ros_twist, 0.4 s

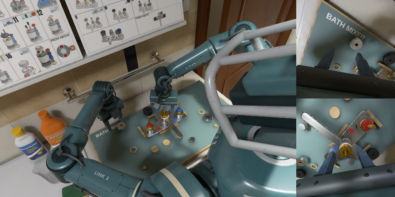R 457 -1 943, 0 0 -100, 61 80 0, 56. L 536 212 936, 0 -1 -100, 29 -96 0, 56. Base. Camera -57 310 1661, 63 -29 -72, -50 -86 -9

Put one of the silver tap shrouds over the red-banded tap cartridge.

right_twist: {linear: {x: -0.017, y: -0.034, z: 0.070}, angular: {x: 0.00, y: 0.01, z: 1.33}}
right_gripper: {position: 0.056}
left_twist: {linear: {x: 0.047, y: -0.065, z: -0.077}, angular: {x: 0.03, y: -0.01, z: 0.00}}
left_gripper: {position: 0.056}
cmd_vel: {linear: {x: 0.000, y: 0.000}, angular: {z: 0.000}}
